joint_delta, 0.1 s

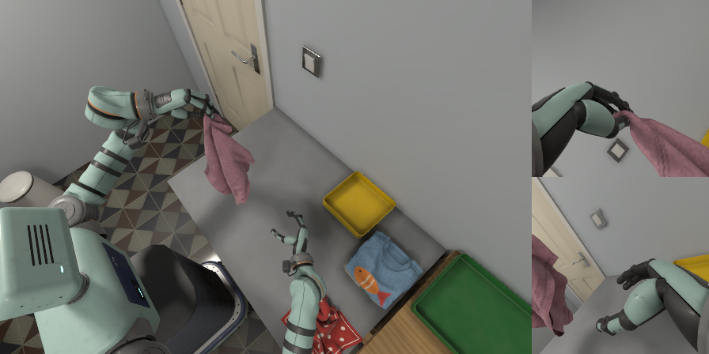R joints 40 62 -25 104 126 -39 44, 535 -154 241, -13 96 -26, 99 14 0, 59, tips 12 3 105, 18 75 105, 3 75 105. L joints 95 45 -19 107 85 -105 71, 523 71 552, 57 -29 -77, -68 35 -64, 0, tips 15 -41 101, 24 -47 104, 4 -46 103. Torso joints 223. Base. Camera 407 -357 983, 23 42 -88, 77 -63 -11

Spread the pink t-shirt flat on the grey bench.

R500500500500500500500501i500499500m500499500 L500500500501500500500500t501484491i493514493m500505497 B500500500
